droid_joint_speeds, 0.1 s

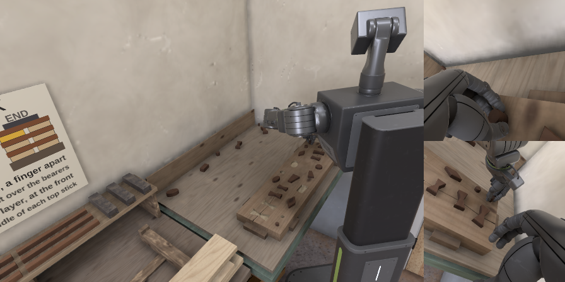R joints -12 54 -8 140 42 -65 15, 372 -212 154, 4 2 -100, 86 50 5, 50, tips 13 8 104, 20 70 105, 5 71 106, -9 34 56, -18 33 50. L joints 69 6 -104 77 27 -66 99, 559 -66 71, 8 -7 -99, -99 -6 -8, 12, tips 12 -28 104, 20 -51 104, 4 -53 105, -8 -36 47, -19 -35 42. Torso joints 800. Base. Camera -684 523 837, 88 -2 -47, -8 -99 -11

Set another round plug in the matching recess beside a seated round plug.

[0.00, 0.00, 0.00, 0.00, 0.00, 0.00, 0.00, 0.37, 0.000, 0.000, 0.000, 0.000, 0.000, 0.000, 0.000, 0.000, 0.000, 0.000, 0.000, 0.000, 0.000, 0.000, 0.000, 0.00, 0.00, 0.00, 0.00, 0.00, 0.00, 0.00, 0.87, 0.001, 0.031, 0.000, 0.000, -0.020, 0.000, 0.000, -0.030, 0.000, 0.000, 0.000, 0.000, 0.000, 0.000, 0.000, 0.000, 0.000, 0.000, 0.00]
